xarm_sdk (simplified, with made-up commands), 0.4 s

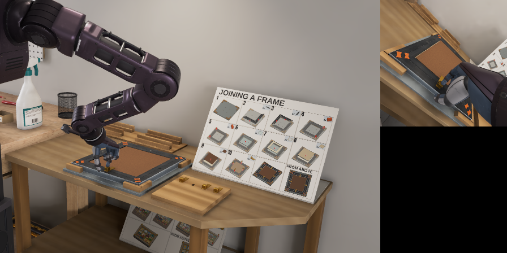R 274 -214 43, 2 0 -100, 97 -25 2, 14, tips 13 20 104, 13 57 104, 6 36 62, -8 35 54, -19 33 49. Base. Camera -907 -792 585, 92 24 -29, 27 -96 6
arm.set_servo_cartesian([273.9, -214.1, 43.5, 178.8, -0.4, 75.8])
arm.set_gripper_position(149)
arm.move_thumb(13.1, 19.7, 104.1)
arm.move_index(12.5, 57.0, 103.9)
arm.move_middle(5.5, 36.0, 62.1)
arm.move_ring(-8.0, 34.6, 54.3)
arm.move_little(-18.5, 33.5, 48.7)
base.move(0.0, 0.0, 0.0)

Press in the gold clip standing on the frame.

arm.set_servo_cartesian([271.6, -214.5, 50.1, 180.1, -0.2, 75.9])
arm.set_gripper_position(167)
arm.move_thumb(13.2, 19.6, 104.1)
arm.move_index(12.5, 59.1, 106.0)
arm.move_middle(5.5, 36.2, 61.7)
arm.move_ring(-8.1, 34.2, 55.1)
arm.move_little(-18.0, 33.0, 49.5)
base.move(0.0, 0.1, 0.0)
